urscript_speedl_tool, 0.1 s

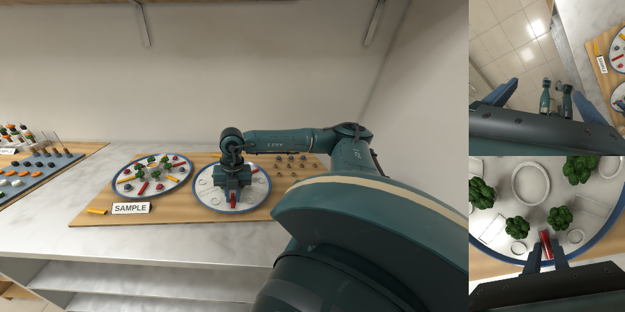R -5 390 369, 1 100 -1, 100 -1 4, 22. L -507 58 55, 0 100 0, 66 0 76, 110. Base. Head -49 32. Camera 427, 0 52 85, 100 0 0

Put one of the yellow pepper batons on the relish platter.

speedl(in_tool([0.028, -0.007, -0.121, 0.01, 0.00, 0.07]), a=5) # right
rq_move(205) # right
speedl(in_tool([0.000, 0.000, 0.000, 0.00, 0.00, 0.00]), a=5) # left
rq_move(0) # left
set_base([0.000, 0.000, 0.00])
set_head([0.00, 0.00])
